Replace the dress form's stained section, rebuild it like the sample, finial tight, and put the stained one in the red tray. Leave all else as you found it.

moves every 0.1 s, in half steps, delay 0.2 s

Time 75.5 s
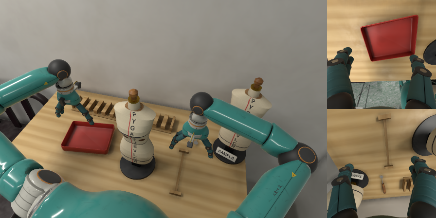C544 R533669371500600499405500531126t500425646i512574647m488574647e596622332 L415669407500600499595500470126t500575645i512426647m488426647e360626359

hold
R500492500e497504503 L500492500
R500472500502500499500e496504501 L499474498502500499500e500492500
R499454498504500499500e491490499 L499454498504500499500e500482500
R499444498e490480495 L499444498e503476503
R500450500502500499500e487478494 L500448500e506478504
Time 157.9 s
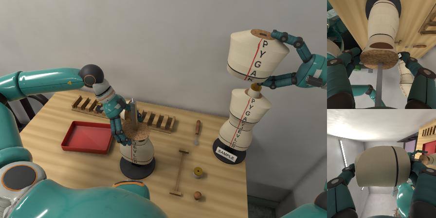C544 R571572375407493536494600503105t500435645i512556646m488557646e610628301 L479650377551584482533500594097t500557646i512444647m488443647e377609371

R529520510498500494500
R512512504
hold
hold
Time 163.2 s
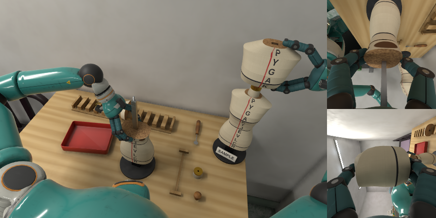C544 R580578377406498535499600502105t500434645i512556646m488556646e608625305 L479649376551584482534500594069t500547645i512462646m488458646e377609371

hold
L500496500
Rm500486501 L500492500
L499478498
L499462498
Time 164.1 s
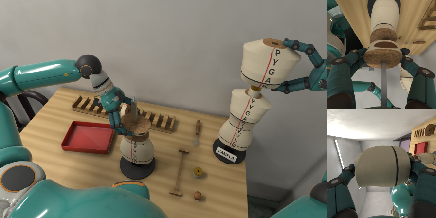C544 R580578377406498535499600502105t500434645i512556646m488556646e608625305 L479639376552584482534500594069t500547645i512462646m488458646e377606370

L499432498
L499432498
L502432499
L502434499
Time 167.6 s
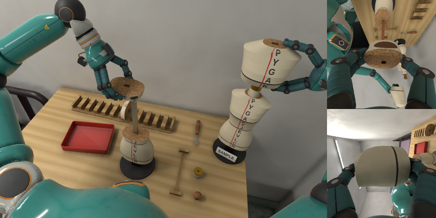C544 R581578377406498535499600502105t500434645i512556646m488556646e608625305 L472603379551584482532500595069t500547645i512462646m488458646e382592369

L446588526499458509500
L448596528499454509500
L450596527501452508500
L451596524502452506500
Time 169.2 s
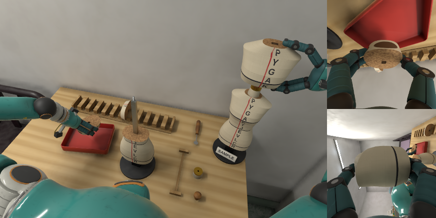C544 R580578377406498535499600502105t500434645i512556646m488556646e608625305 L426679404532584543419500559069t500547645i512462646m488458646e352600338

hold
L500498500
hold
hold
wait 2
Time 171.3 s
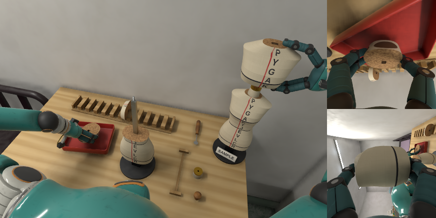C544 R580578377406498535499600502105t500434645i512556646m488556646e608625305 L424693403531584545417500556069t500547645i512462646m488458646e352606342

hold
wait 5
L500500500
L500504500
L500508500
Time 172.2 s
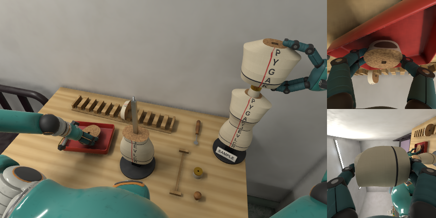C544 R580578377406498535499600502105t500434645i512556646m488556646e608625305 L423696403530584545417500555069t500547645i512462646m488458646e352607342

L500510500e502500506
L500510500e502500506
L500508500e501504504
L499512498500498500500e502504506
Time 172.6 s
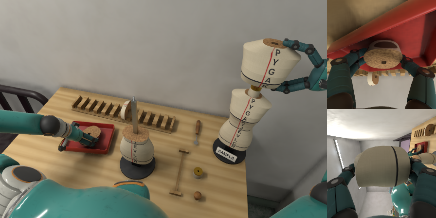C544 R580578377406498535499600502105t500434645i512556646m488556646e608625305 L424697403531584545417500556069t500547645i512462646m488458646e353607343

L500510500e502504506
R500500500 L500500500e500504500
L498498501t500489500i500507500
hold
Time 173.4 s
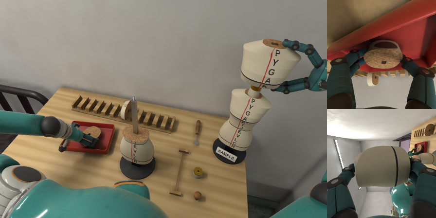C544 R581578377406498535499600502105t500434645i512556646m488556646e608625305 L423698403530584546416500555069t500547645i512463646m488459646e353608344

hold
Lt500491500i500507500m500508500
L500498500t500496500i500503500m500503500
Lt500501500i500499500m500499500
Lt500502500i500498500m500498500
Lt500503500i500497500m500497500
Lt500504500i500496500m500496500
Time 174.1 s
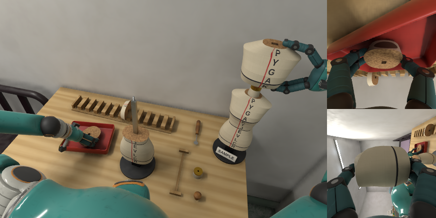C544 R581578377406498535499600502105t500434645i512556646m488556646e608625305 L423698403530584546416500555071t500548645i512462647m488458647e353608344

Lt500506500i500489500m500493500
Lt500504500
Lt500501500
Lt500498500
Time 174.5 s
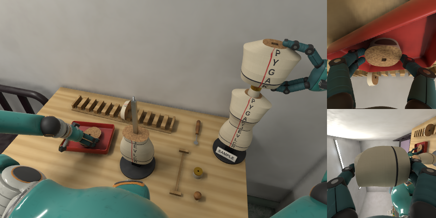C544 R581578377406498535499600502105t500434645i512556646m488556646e608625305 L424698403530584546416500555080t500552645i512457647m488453647e353608344

hold
Lt500498500
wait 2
L499488498t500496500i500504500m500504500
L500474500t500497500i500502500m500502500
L506458504499500503500t500494500i500505500m500505500
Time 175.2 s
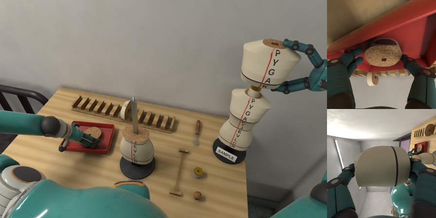C544 R581578377406498535499600502105t500434645i512556646m488556646e608625305 L423698403530584546416500555085t500552645i512450647m488450647e353608344

L513446512496498501500t500501500i500501500m500501500
L528446528491494503500t500498500i500504500m500504500
L543454546487490505500t500499500i500501500m500501500
L556462558483486506500i500503500m500503500
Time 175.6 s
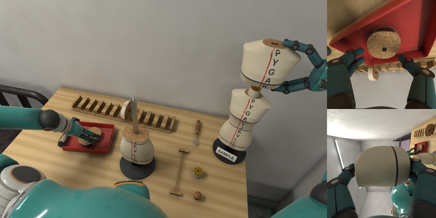C544 R580578377406498535499600502105t500434645i512556646m488556646e608625305 L425689404529584545416500554077t500547645i512453647m488453647e353604342

L560466565481484507500t500494500i500505500m500506500
L563466566479484508500t500499500i500499500m500499500e571526589
L565466566480484510500t500501500i500498500m500498500e583518586
L565466566483484511500e594514580
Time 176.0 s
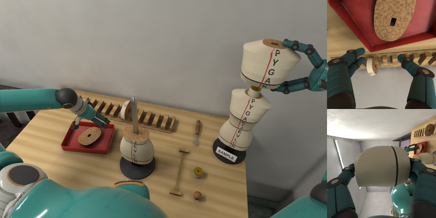C544 R580578377406498535499600502105t500434645i512556646m488556646e608625305 L436681416522591537411503546072t500546645i512456647m488456647e361611357

L563468566483482511500e602510573
L560468565485482510500e604502562
L556474558486484509500
L542478544489488506500
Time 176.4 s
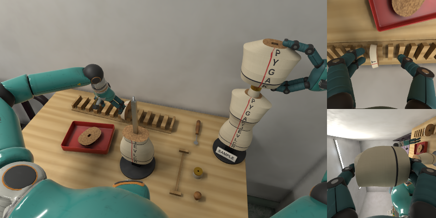C544 R580578377406498535499600502105t500434645i512556646m488556646e608625305 L450673431511596525406502534075t500546645i512455647m488455647e382614375

L526486529493492505500
L512494515
hold
hold
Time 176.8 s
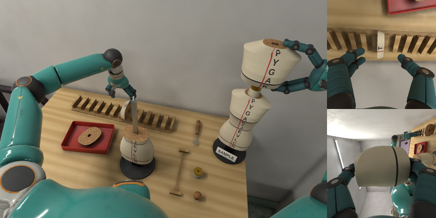C544 R581578377406498535499600502105t500434645i512556646m488556646e608625305 L459669440504599516403500525075t500546645i512455647m488455647e400614383

hold
hold
hold
hold
hold
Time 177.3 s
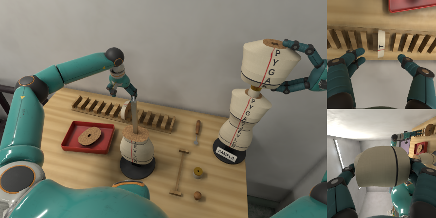C544 R581578377406498535499600502105t500434645i512556646m488556646e608625305 L460669441503599516403499524075t500546645i512455647m488455647e401614383

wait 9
Lt500499500i500501500m500501500
L500506500t500491500i500509500m500509500
L501516502t500488500i500512500m500512500
L501528504499500498500t500488500i500512500m500512500
L502536506t500488500i500512500m500512500
L502540506t500498500i500502500m500502500
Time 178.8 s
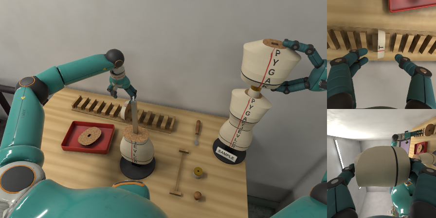C544 R581578377406498535499600502105t500434645i512556646m488556646e608625305 L460671441504599516403499525058t500538646i512463647m488463647e401614383

L501538504t500494499i500505499m500505499
L501532504t500499500i500501500m500501500
L502530506t500495499i500504499m500504499
L502528506t500498500i500502500m500503500
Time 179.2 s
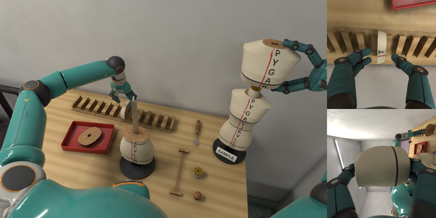C544 R581578377406498535499600502105t500434645i512556646m488556646e608625305 L460679442504599516403500524043t500530645i512470646m488470646e402618384

L501524504t500498500m500502500
L501518502t500494499i500504500m500504500
L501512502t500499500i500500501m500500501
Lt500496500i500503500m500503500
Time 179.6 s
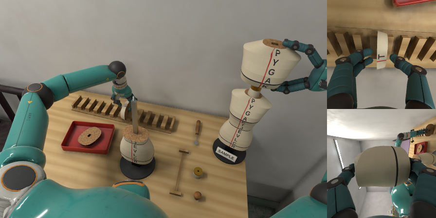C544 R581578377406498535499600502105t500434645i512556646m488556646e608625305 L461685443504599516403500524038t500527645i512472646m488473646e403621384

Lt500503501i500500501m500500501
hold
Lm500499500
Lt500501500
Li500500499
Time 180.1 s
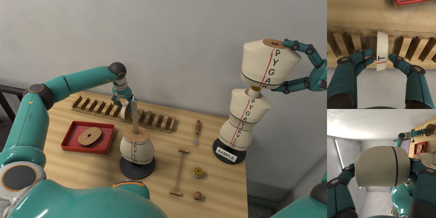C544 R581578377406498535499600502105t500434645i512556646m488556646e608625305 L461686444504599516403500524035t500526645i512474647m488474647e403622384

hold
Lt500495500i500506500m500505500
Li500505500
Lt500495500m500505500
Lt500495500i500505500m500505500
Lt500495500i500505500m500505500
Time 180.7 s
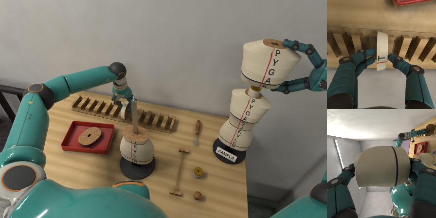C544 R581578377406498535499600502105t500434645i512556646m488556646e608625305 L461686444504599516403500524028t500523645i512478647m488478647e403622384

Lt500495500i500505500m500505500
Lt500495500i500505500m500505500
Lt500497499i500503499m500503499
Lt500486494i500511496m500511496
Lt500476488i500519492m500519492
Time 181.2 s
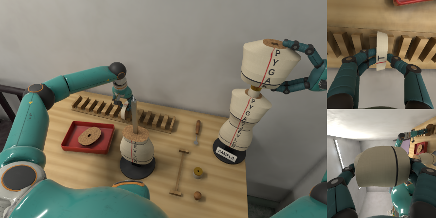C544 R580578377406498535499600502105t500434645i512556646m488556646e608625305 L461686444504599516403500524019t500519646i512483647m488483647e403622384

Lt500471484i500522490m500522490
Lt500473485
Lt500473486i500523490m500523490
hold
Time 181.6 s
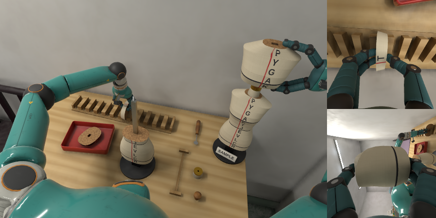C544 R581578377406498535499600502105t500434645i512556646m488556646e608625305 L461686444504599516403500525016t500516645i512483646m488483646e403622384

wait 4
L498490501
L498478501
L497462499
L497450499
L500442500
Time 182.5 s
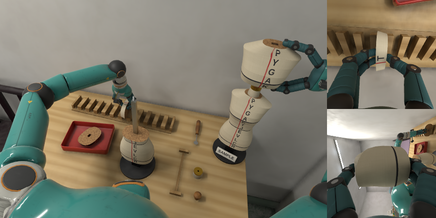C544 R581578377406498535499600502105t500434645i512556646m488556646e608625305 L461683444504599516403500525016t500516645i512483646m488483646e403621384

L500444500
L500458500
L500474500
L500486500
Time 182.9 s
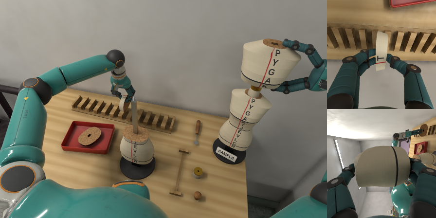C544 R580578377406498535499600502105t500434645i512556646m488556646e608625305 L460671444504599516403500524016t500516644i512483646m488483646e403616384

hold
hold
hold
hold
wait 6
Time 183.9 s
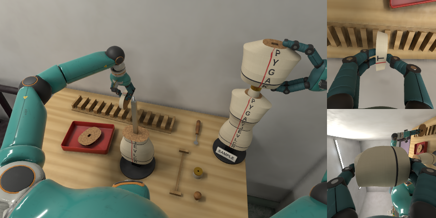C544 R581578377406498535499600502105t500434645i512556646m488556646e608625305 L461669444504599516403500524016t500516645i512484646m488483646e403614384

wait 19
Lt500474487i500524489m500524489
hold
hold
hold
hold
hold
hold
hold
hold
Rt500514502
hold
hold
hold
Ri500486501
hold
hold
hold
hold
hold
hold
hold
hold
hold
B499501500
hold
hold
hold
B499501500
B498502500
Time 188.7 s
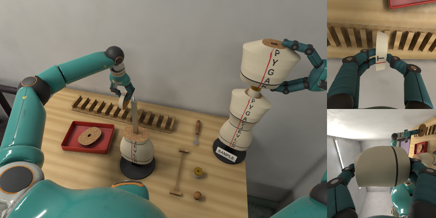C544 R580578377406498535499600502105t500434645i512556646m488556646e608625305 L460669443504599516403500524016t500516645i512484646m488483646e403614384

B498503500
B497503500
B497503500
B497503500
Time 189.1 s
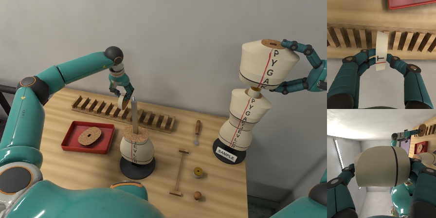C544 R579578377406498535499600502105t500434645i512556646m488556646e607625305 L459669443504599516403500524016t500516645i512484646m488483646e402614383

B496504500
B496505500
B496505500
B495505500
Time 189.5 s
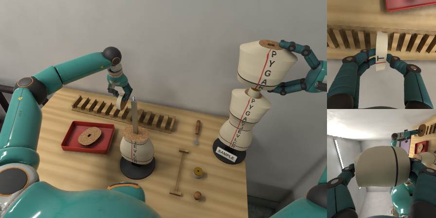C544 R577578376406498535499600502105t500434645i512556646m488556646e605625304 L457669442504599516403500524016t500516645i512484646m488483646e400614382

B495505500
B495506500
B494506500
B494506500
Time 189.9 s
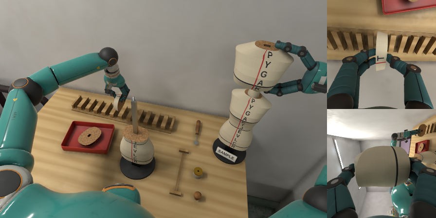C544 R574578374406498535499600502105t500434645i512556646m488556646e602625302 L454669441504599516403500524016t500516645i512484646m488483646e397614381

B494507500
B494507500
B493507500
B493507500
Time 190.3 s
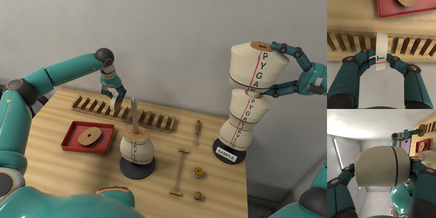C544 R571578373406498535499600502105t500434645i512556646m488556646e599625301 L451669439504599516403500524016t500516645i512484646m488483646e394614379

B493507500
Lt500475488m500524488 B493508500
B493508500
B493508500
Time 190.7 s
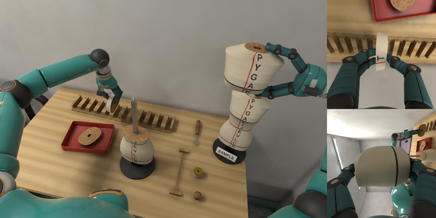C544 R567578371406498535499600502105t500434645i512556646m488556646e595625299 L447669437504599516403500524016t500516645i512484646m488484646e390614377

B493508500
B493508500
B492508500
B492508500
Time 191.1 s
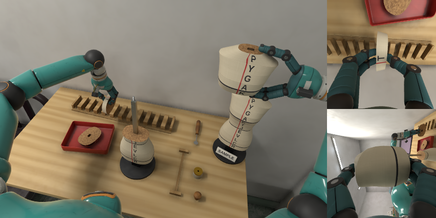C544 R562578369406498535499600502105t500434645i512556646m488556646e591625297 L442669435504599516403500524016t500517645i512484646m488484646e385614376

B493508500
B493507500
B493507500
B493508500
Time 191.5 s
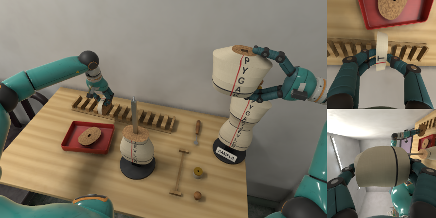C544 R558578367406498535499600502105t500434645i512556646m488556646e586625295 L438669433504599516403500524016t500517645i512484646m488484646e381614374

B493508500
B493507500
B493507500
B494507500
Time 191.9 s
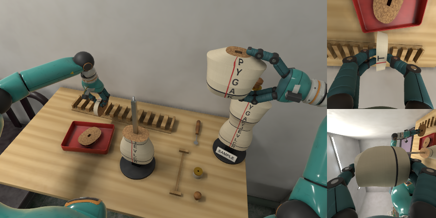C544 R554578365406498535499600502105t500434645i512556646m488556646e582625293 L434669431504599516403500524016t500517645i512484646m488484646e377614372

B494507500
B494506500
B494506500
B495506500
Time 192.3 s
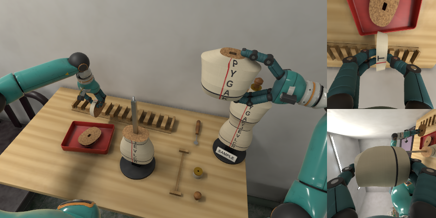C544 R550578363406498535499600502105t500434645i512556646m488556646e578625291 L430669430504599516403500524016t500517645i512484646m488484646e373614370

B495505500
B495505500
B496505500
B496504500
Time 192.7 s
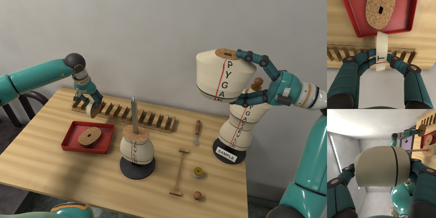C544 R547578362406498535499600502105t500434645i512556646m488556646e575625290 L427669428504599516403500524016t500517645i512484646m488484646e370614368

B496504500
B497504500
B497503500
B498502500
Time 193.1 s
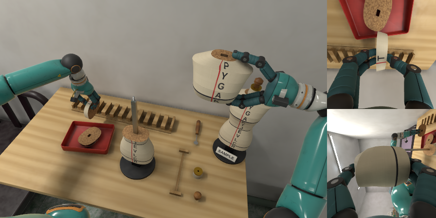C544 R545578361406498535499600502105t500434645i512556646m488556646e573625289 L425669427504599516403500524016t500517645i512484646m488484646e368614367

B498502500
B498502500
hold
B499501500
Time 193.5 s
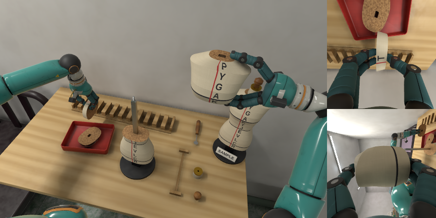C544 R543578360406498535499600502105t500434645i512556646m488556646e571625288 L423669426504599516403500524016t500517645i512484646m488484646e366614366

hold
hold
B500501500
hold
hold
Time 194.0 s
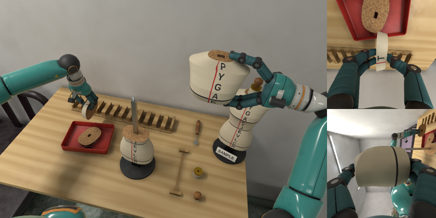C544 R543578360406498535499600502105t500434645i512556646m488556646e571625288 L423669426504599516403500524016t500517645i512484646m488484646e366614366

B499501500
B498501500
B498502500
B498502500
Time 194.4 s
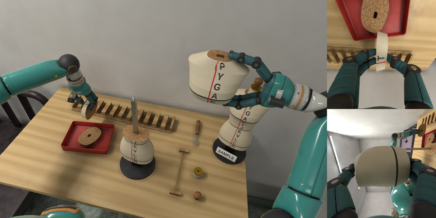C544 R543578360406498535499600502105t500434645i512556646m488556646e570625288 L423669426504599516403500524016t500517645i512484646m488484646e365614366

B497503500
B497504500
B496504500
B496504500
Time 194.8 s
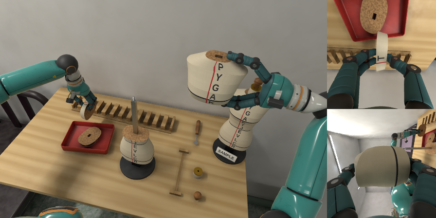C544 R541578359406498535499600502105t500434645i512556646m488556646e569625287 L421669425504599516403500524016t500517645i512484646m488484646e364614365

B495505500
B495506500
B495506500
B494506500
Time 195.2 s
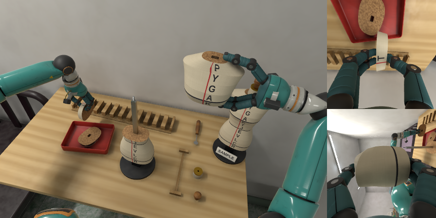C544 R539578358406498535499600502105t500434645i512556646m488556646e567625286 L419669424504599516403500524016t500517645i512484646m488484646e361614364

B494507500
B494507500
B493507500
B493507500
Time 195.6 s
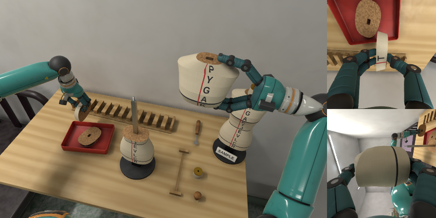C544 R535578356406498535499600502105t500434645i512556646m488556646e563625284 L415669423504599516403500524016t500517645i512484646m488484646e358614363

B493507500
B493508500
B493508500
B493508500
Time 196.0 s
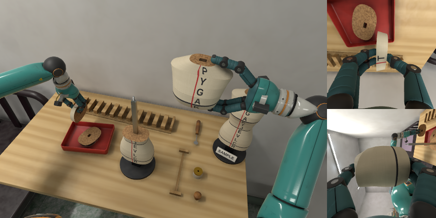C544 R531578354406498535499600502105t500434645i512556646m488556646e559625282 L411669421504599516403500524016t500517645i512484646m488484646e354614361

B492508500
B492508500
B493508500
B493507500
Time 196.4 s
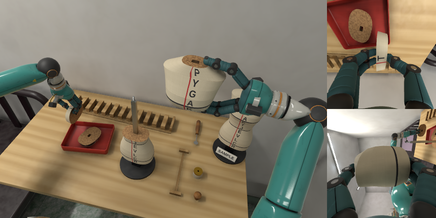C544 R527578353406498535499600502105t500434645i512556646m488556646e555625280 L407669419504599516403500524016t500517645i512484646m488484646e350614359

B493507500
B494507500
B494507500
B494507500
